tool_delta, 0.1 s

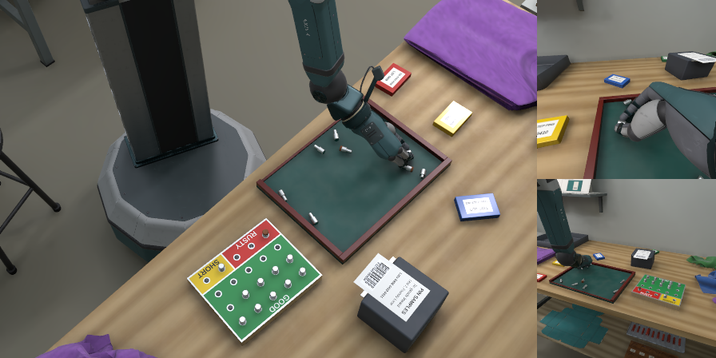R 283 1111 772, 63 75 19, 30 -1 -96, 2, tips 16 34 124, 16 57 126, 6 44 73. Camera 1133, -1 84 54, 100 1 0

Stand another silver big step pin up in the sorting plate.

R502500500514466478498t500501500i500499500m500500500
